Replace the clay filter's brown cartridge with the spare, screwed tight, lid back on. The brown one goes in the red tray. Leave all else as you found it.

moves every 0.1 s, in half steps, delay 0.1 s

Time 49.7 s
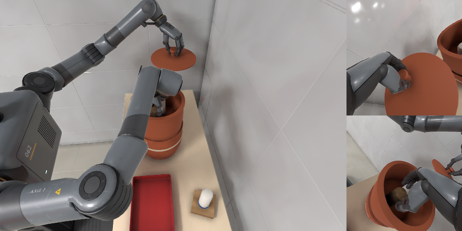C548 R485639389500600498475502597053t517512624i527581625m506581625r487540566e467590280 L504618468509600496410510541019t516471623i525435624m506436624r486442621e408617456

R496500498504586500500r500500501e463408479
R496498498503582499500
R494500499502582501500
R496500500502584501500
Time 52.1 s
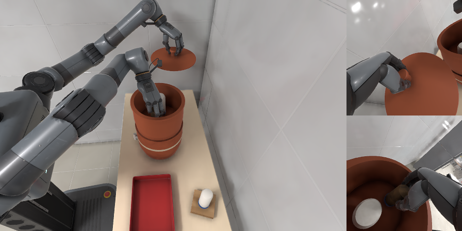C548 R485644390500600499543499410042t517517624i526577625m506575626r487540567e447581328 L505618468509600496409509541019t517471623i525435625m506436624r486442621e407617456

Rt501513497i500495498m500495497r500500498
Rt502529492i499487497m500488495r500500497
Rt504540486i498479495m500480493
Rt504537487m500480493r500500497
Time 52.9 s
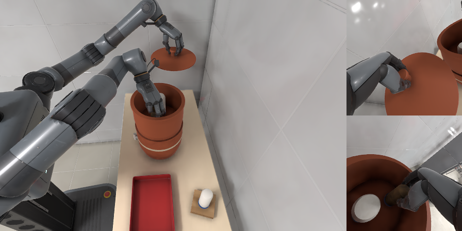C548 R485644390500600499562499422039t516521623i526577624m506575624r487541561e449578323 L505618468509600496409510541019t517471623i525435625m506436624r486442621e407617456

R496496498502402501500e525460419
R496496498500394500500t505539485r500501497
R496496498500394500500
R496494498500396500500e526492402
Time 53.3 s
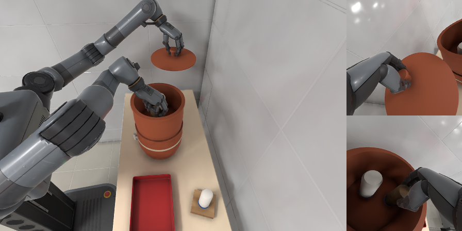C548 R485644390500600499600500497039t516521623i526577624m506576625r487541557e456572304 L505618468509600496409510541019t517471623i525435625m506436624r486442621e407617456

R495494498500394500500
R494494499500394500500t506539485r500501499e521516407
R494494499502396501500
R494494499502402501500e516526435
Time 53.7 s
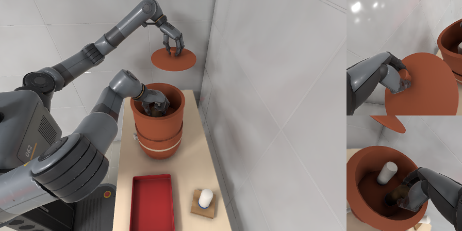C548 R485644389500600499578501562039t516521623i526577624m506576625r486542557e461575284 L505618468508600496409509541019t517471623i525435625m506436624r486442621e408617456

R494492499500408500500
R494492499500412500500 Lt505463484
R496492500502416501500
R496492500502418501500
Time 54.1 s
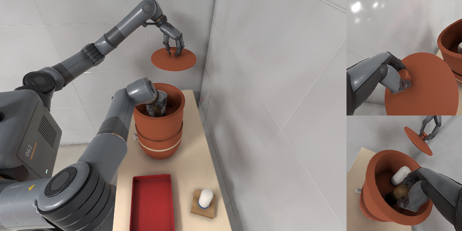C548 R486644389501600499522501598039t516520623i526577624m506575625r486542556e464583277 L505618468509600496409509541019t517471623i525435625m506436624r486442621e407617456

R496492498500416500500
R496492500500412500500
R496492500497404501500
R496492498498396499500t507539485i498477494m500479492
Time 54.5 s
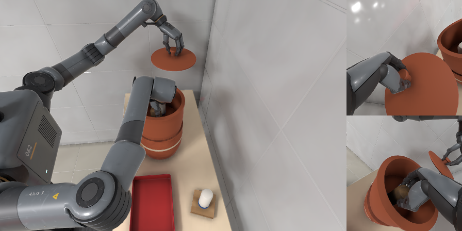C548 R486644390500600499457501590039t516520623i526576624m506575625r486542556e469598286 L505618468509600496409509541019t517471623i525435625m506436624r486442621e407617456

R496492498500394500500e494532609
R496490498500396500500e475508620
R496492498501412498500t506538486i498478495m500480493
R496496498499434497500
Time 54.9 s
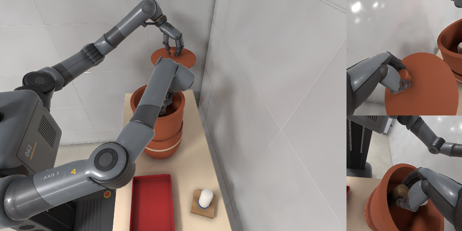C548 R485643390499600501407499537038t518520624i526577624m506573624r486542556e465602309 L504618468509600496409510541019t517471623i525435625m506436624r486442621e407617456

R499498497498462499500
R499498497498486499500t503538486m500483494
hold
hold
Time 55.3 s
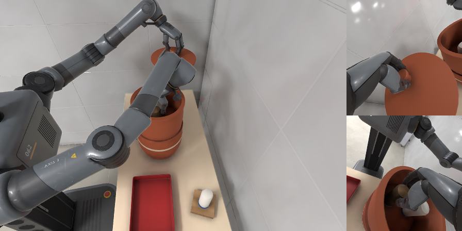C548 R485643390499600500402499520038t518520624i526577625m506573624r486542556e462602317 L505618468509600496409509541019t517471623i525435625m506436624r486442621e407617456

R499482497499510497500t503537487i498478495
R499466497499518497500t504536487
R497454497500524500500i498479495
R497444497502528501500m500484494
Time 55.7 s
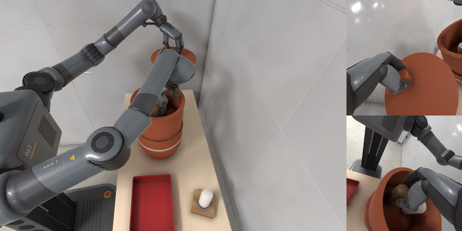C548 R486637390500600499405500531038t518520624i526577625m506573624r486542556e463600313 L505618468509600496409510541019t517471623i525435625m506436624r486442621e407617456

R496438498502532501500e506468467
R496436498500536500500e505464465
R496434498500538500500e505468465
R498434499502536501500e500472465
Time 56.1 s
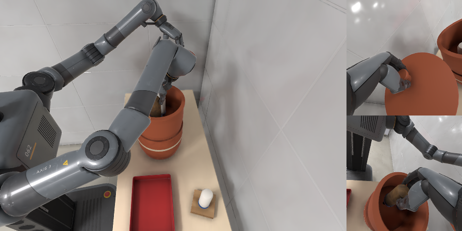C548 R486624390500600499416501555038t518520624i526577625m506573624r486542556e464593306 L505618468509600496409510541019t517471623i525435625m506436624r486442621e407617456

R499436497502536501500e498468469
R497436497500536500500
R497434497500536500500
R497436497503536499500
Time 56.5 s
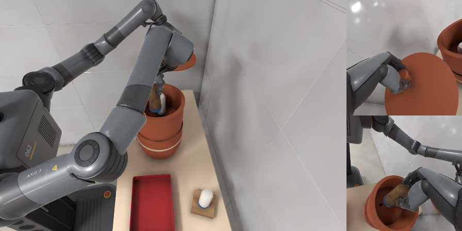C548 R486609390500600499437500578038t518520624i526577625m506573624r486542556e464586299 L505618468509600496409510541019t517471623i525435625m506436624r486442621e407617456

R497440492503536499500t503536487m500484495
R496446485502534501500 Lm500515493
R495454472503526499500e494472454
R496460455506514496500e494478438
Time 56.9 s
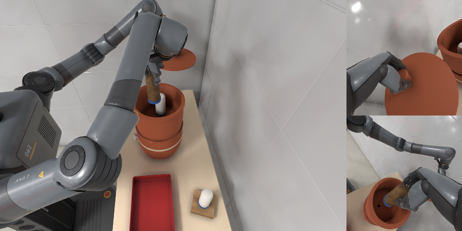C548 R485599386501600501456500590038t517520623i526577625m506573624r486542556e463580291 L505618468509600496409510541019t517471623i525435625m506436624r486442621e407617456

R493474427512500492500e499496412
R493488403516488489500e501516393
R494496390516482489500e494524388
R492502389516482489500e485526391
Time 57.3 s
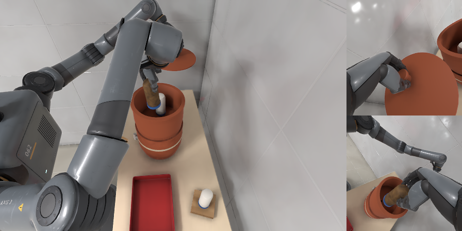C548 R485597366508599513449493586038t517520623i526577625m506573625r486542556e462582269 L505618468509600496409509541019t517471623i525435625m506436624r486442621e407617456

R491510391516480488500e476534391
R492520394519476487500e469540397
R493538403520476485500e462544402
R494556410521476483500e453544407
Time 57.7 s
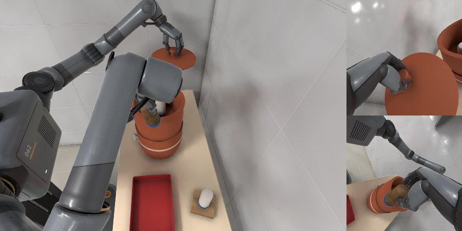C548 R484602347515595527436488576038t517520623i526577625m506573625r486542556e455590246 L505618468509600496409510541019t517471623i525435625m506436624r486442621e407617456

R494572423519480482500t503535488
R494584434517484481500
R494592449514486482500
R496596459512486483500e454520456
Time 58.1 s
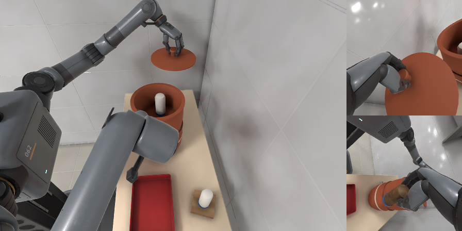C548 R483620333523588542426488566038t517520623i526577625m506573625r486542556e444599229 L505618468509600496409510541019t517471623i525435625m506436624r486442621e407617456

R497598468511488485500
R496600474513490486500
R498602479511490485500
R498604484510490487500
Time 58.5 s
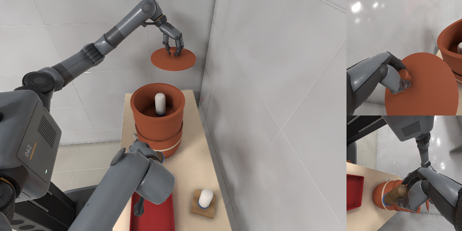C548 R483642328528581552419491558038t517520623i526577625m506573625r486542556e436603223 L504618468509600496409510541019t517471623i525435625m506436624r486442621e407617456

R498604486510490487500e488524488
R497604488512488483500
R497604488514488484500
R497602488513490486500
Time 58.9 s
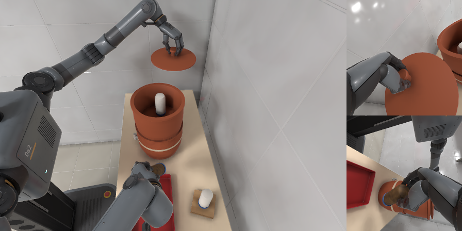C548 R483666326531572562414494550038t517520623i526577625m506573625r486542556e435611221 L504618468509600496409510541019t517471623i525435625m506436624r486442621e407617456

R497598488511490485500
R498588490511490485500e502538501
R497568492509492489500
R499548493506496492500
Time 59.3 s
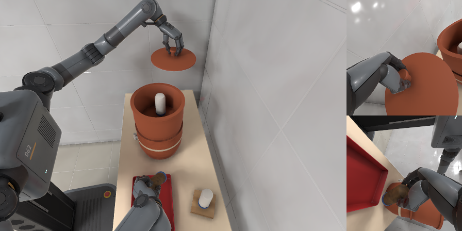C548 R483685325533564570410499544038t517520623i526577625m506573625r486542556e435620221 L505618468509600496409509541019t517471623i525435625m506436624r486442621e407617456

R498526495502498495500
R497510497
hold
hold
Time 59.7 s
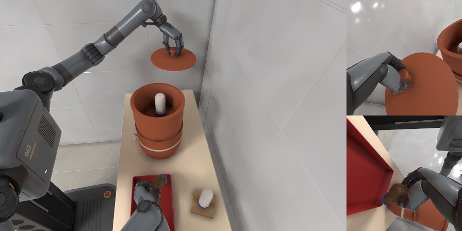C548 R483689324534562570410500543038t517520623i526577625m506573625r486542556e435623221 L505618468509600496409509541019t517471623i525435625m506436624r486442621e407617456

R498496499
hold
R498496499503500499500
hold
R498506499
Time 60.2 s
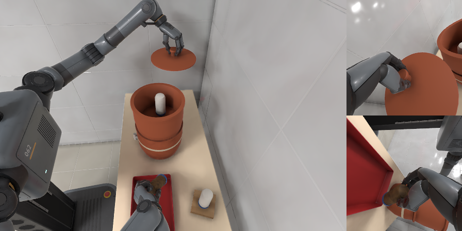C548 R483689324534562571410500543038t517520623i526577625m506573625r486542556e435623221 L505618468509600496409509541019t517471623i525435625m506436624r486442621e407617456

R500518500
R503534499
R503546499503498499500
R502548501
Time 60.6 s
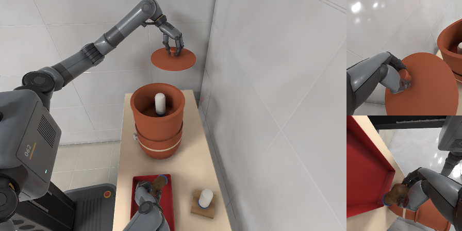C548 R484696325534561572410500543038t517520623i526577625m506573625r486542556e436628223 L505618468509600496409510541019t517471623i525435625m506436624r486442621e407617456

R502540501
R499530497e506512507
R496524494
R494522489
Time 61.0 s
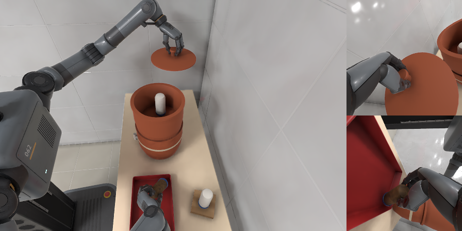C548 R484703325533561572409500542038t517520623i526577625m506573625r486542556e437632224 L505618468509600496409509541019t517471623i525435625m506436624r486442621e407617456

R492522483e486520496
R491522481e483522495
R490522483
R490524483t504537487
